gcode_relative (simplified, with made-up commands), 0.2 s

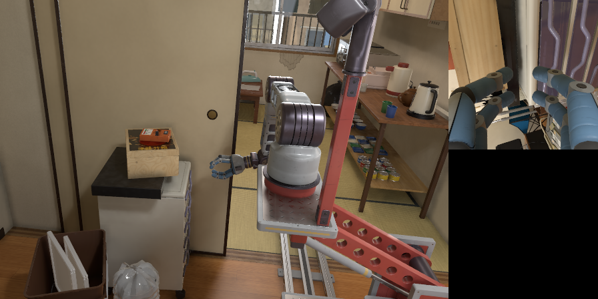R 553 -521 674, 95 9 -29, -29 -3 -96, 24, tips 18 -20 147, 18 20 147, -18 20 147, -18 -20 147. Base. Camera 428 1014 1469, 5 -91 -41, -99 -8 7

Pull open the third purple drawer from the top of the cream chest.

G91 G1 X0.1 Y0.0 Z-18.5
